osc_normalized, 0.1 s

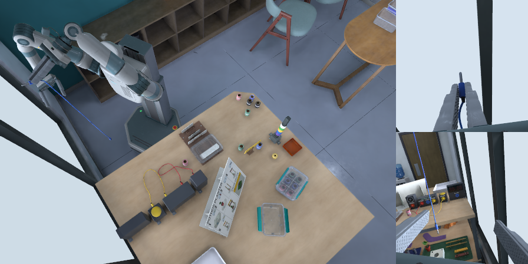R 411 -332 309, 50 84 -21, 78 -54 -33, 128. L 511 38 904, 90 -27 -34, -29 -96 0, 13. Base. Camera 739 950 1786, -35 -21 -91, -48 88 -2

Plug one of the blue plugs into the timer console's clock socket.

[0.000, 0.000, 0.000, 0.000, 0.000, 0.000, -1.00, 0.000, 0.000, 0.000, 0.000, 0.000, 0.000, 1.00, 0.000, 0.000, 0.000]
